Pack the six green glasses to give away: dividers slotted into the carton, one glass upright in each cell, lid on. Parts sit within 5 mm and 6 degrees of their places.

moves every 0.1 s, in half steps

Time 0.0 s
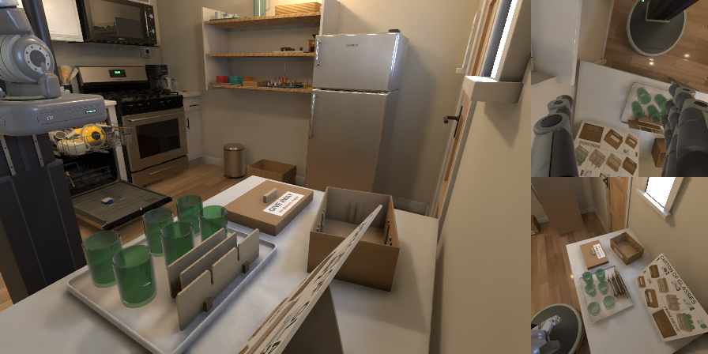C521 R379513349500600500532500595152t500408676i530590678m500590678r470590678e334409429

hold
B504500500
B514500500
B528500500
B540500500
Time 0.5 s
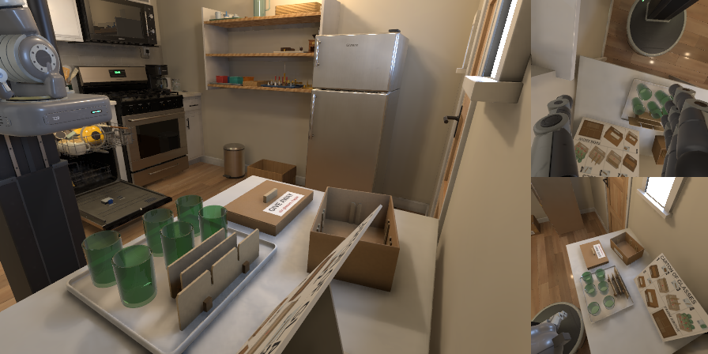C521 R390513345500600500532500595152t500408676i530590678m500590678r470590678e345409426

B550500500
B557500500
B560500500
B559500500
B556500500
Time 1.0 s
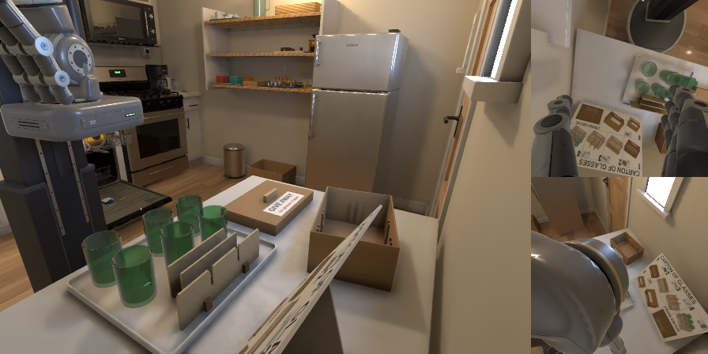C521 R418513335500600500532500595152t500408676i530590678m500590678r470590678e369409417

B549500500
B540500501
B528500501
B514500500
hold
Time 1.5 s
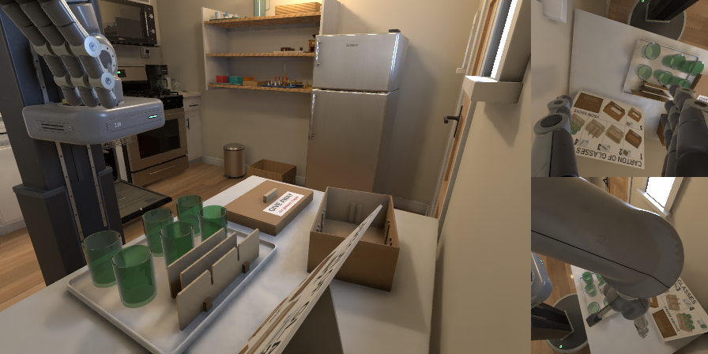C521 R433513330500600500532500595152t500408676i530590678m500590678r470590678e387409411

hold
hold
hold
hold
hold
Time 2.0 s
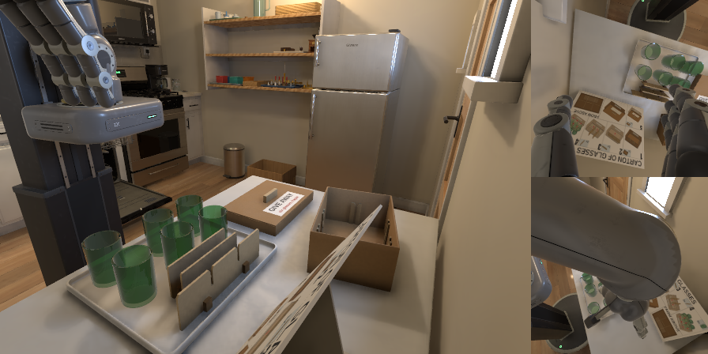C521 R432513330500600500532500595152t500408676i530590678m500590678r470590678e387409411

R506506505500506500500t500505500i500495500m500495500r500495500
R514516510500512500500t500512500i500488500m500488500r500488500
R519522513500518500500i500489500m500489500r500489500
R521524517500522500500t500509499i500490499m500490499r500490499
R527530520500526500500t500508499i500490499m500490499r500490499
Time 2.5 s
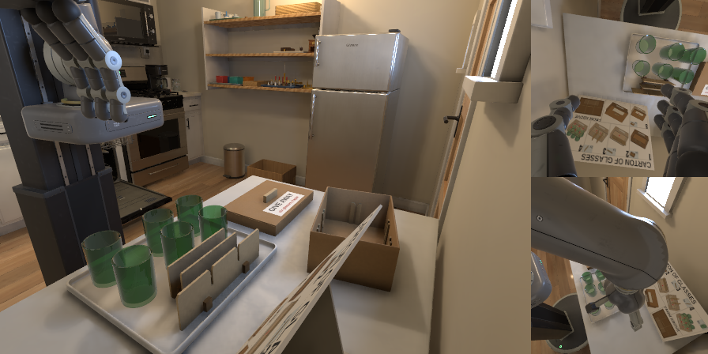C521 R437518334500600500547500588131t500421676i530575678m500575678r470575678e388409410

R532534524500530500500t500507500i500489500m500489500r500489500
R536540526500534500500t500507500i500488500m500488500r500488500
R537542528499536498500t500507500i500488500m500488500r500488500
R539546531500538500500t500508500i500488500m500488500r500488500
R542546532500538500500t500508499i500488500m500488500r500488500
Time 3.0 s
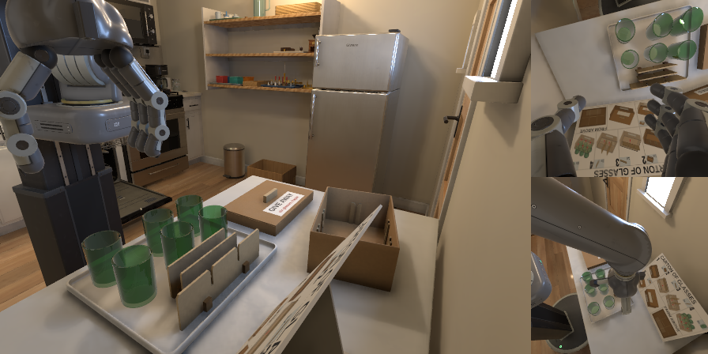C521 R447530342499600500574500567102t500431676i530557678m500557678r470557678e392411407

R543546531499540498500t500509499i500488500m500488500r500488500
R541546530499540498500t500510500i500488500m500488500r500488500
R539546531500540500500t500510500i500488500m500488500r500488500
R541546530500540500500t500511500i500488500m500488500r500488500
R541546530499540498500t500511500i500488500m500488500r500488500
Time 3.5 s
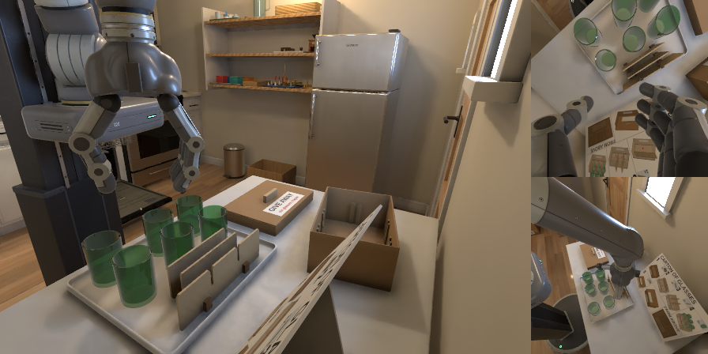C521 R459543350499600500594501534070t500445676i530539678m500539678r470539678e399413401

R541546530499538498500t500511500i500488500m500488500r500488500
R541544530500538500500t500512500i500488500m500488500r500488500
R541546530500540500500t500512500i500488500m500488500r500488500
R542546532499540498500t500512500i500488500m500488500r500488500
R540546533499540498500t500512500i500489500m500489500r500489500
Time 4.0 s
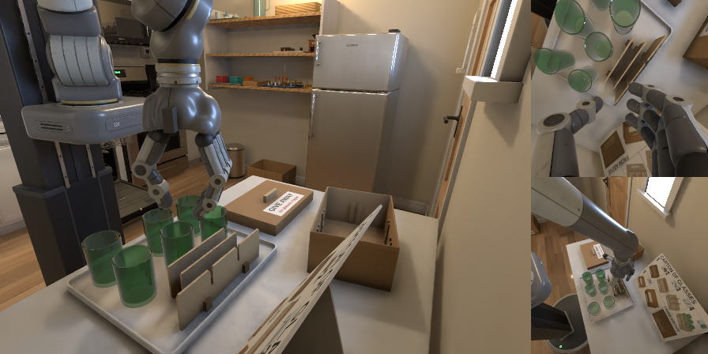C521 R470556359499600500600501496035t500462676i530521678m500521678r470521678e409418396

R539544531499540498500t500512500i500495500m500495500r500495500
R541544530500540497500t500513500i500496500m500496500r500496500
R540544528502538499500t500513500e541524486
R536544526500534500500t500512500e542524487
R530542523499530498500t500504498i500497499m500497499r500497499
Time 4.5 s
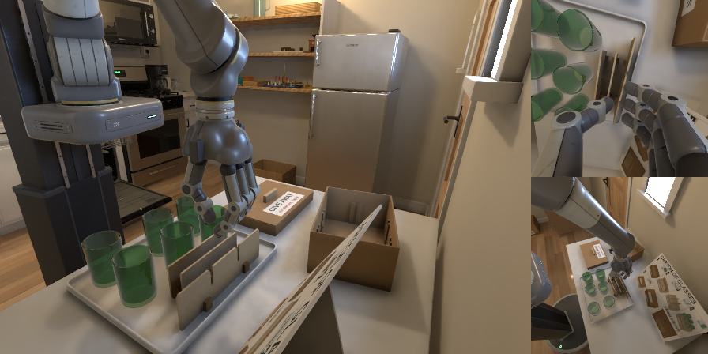C521 R481569367500600500592501461013t500479676i530515678m500515678r470515678e421424393

R525538519499524498500t500503500i500499500m500499500r500499500
R519532516500518500500t500503499i500498499m500498499r500498499
R512528511500514500500t500508498i500497499m500497499r500497499
R508524504499508498500t500501500i500501500m500501500r500501500
R504518502t500503499i500499500m500499500r500499500
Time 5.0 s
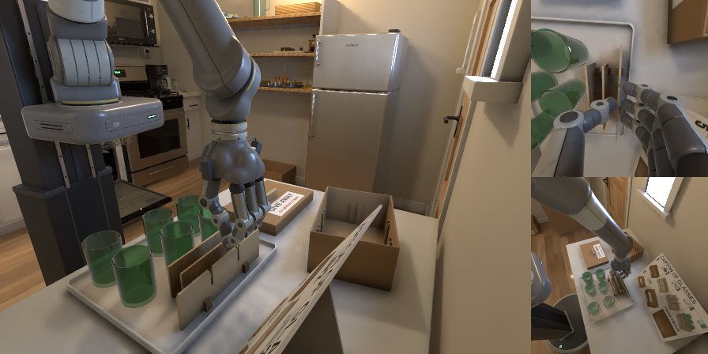C521 R485577370500600500586500449006t500484675i530513677m500513677r470513677e430428392

R501510502500500500500t500499502i500502501m500502501r500502501
Rt500499501
R500500500
hold
R500502500
R500514500
R500528500
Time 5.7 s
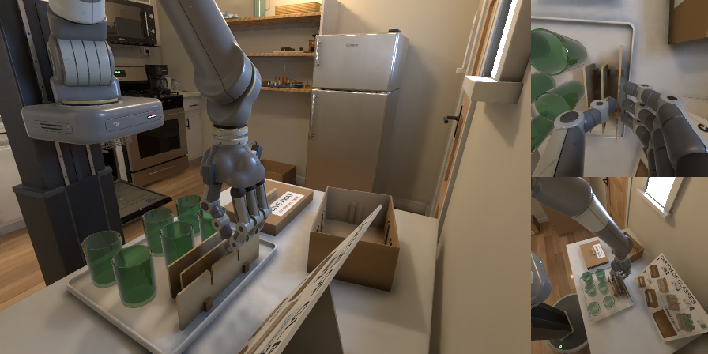C521 R485579370500600500586500449008t500483676i530514678m500514678r470514678e431430391

R500534500
R500536500
R500530500
R500524500
R500512500
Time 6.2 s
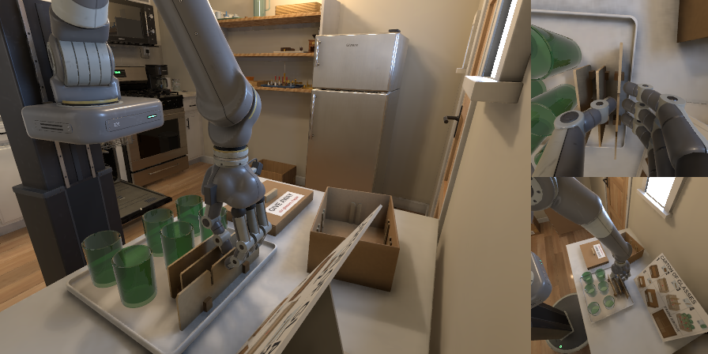C521 R485588370500600500586500449008t500483676i530514678m500514678r470514678e436435388

hold
hold
Rt500504500i500495500m500495500r500495500
hold
Rt500505500i500494500m500494500r500494500
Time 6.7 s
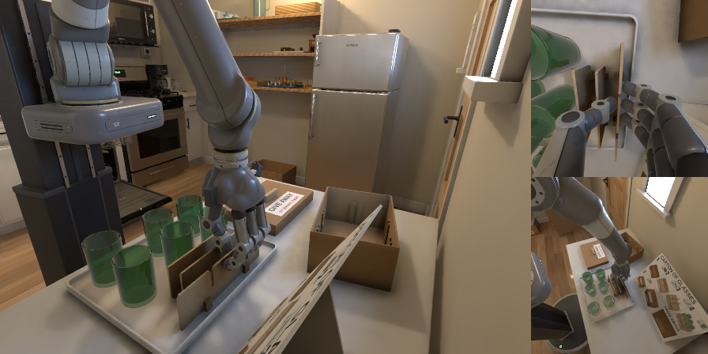C521 R485588370500600500586500449003t500485676i530511678m500511678r470511678e436435388

Rt500502500i500495500m500495500r500495500
Rt500507497i500496498m500496498r500496498
Rt500515493i500493496m500493496r500493496
Rt500521489i500491495m500491495r500491495
hold
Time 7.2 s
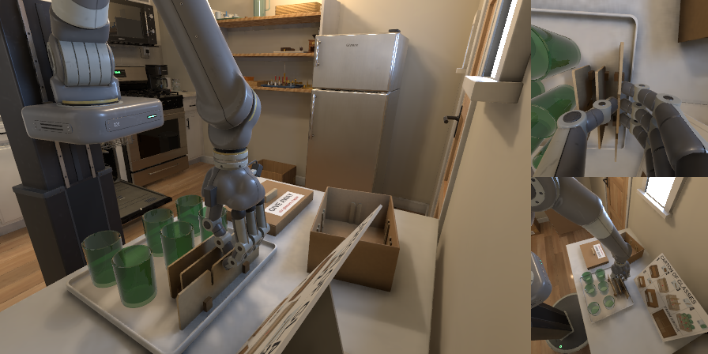C521 R485588370500600500586500449000t500487675i530509678m500509678r470509678e436435388

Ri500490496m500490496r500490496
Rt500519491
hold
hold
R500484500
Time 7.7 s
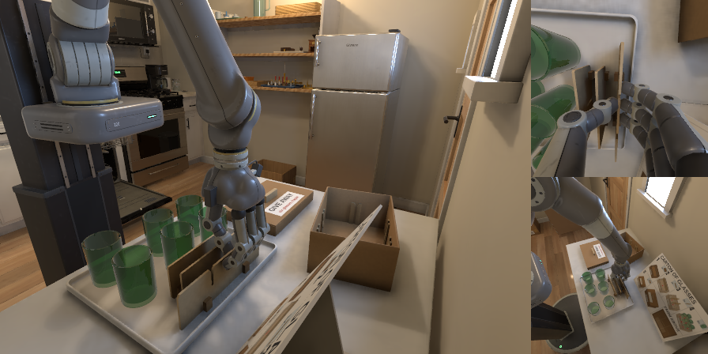C521 R485588370500600500586500449000t500487675i530509678m500509678r470509678e436435388

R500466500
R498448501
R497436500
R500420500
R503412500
